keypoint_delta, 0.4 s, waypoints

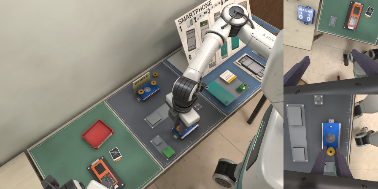R 89 883 439, 0 100 1, 52 0 -85, 24. L -151 708 90, 0 100 0, 48 0 88, 128. Base. Camera 1743, -5 83 56, 100 6 0

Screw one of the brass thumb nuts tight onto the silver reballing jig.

R499503500513500480489500520 L500500500 B500500500
